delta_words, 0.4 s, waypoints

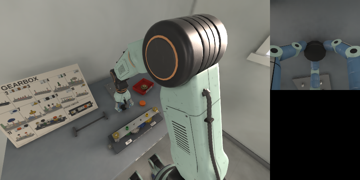R -74 540 405, 0 100 0, -99 0 13, 35, tips 0 -26 146, 22 13 146, -22 12 146. Base. Camera 569, 0 69 72, 100 0 0

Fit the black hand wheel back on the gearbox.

R right 17 up 74 near 86 tipnear 5 tipright 4 close 15t500520491i474485485m526484485
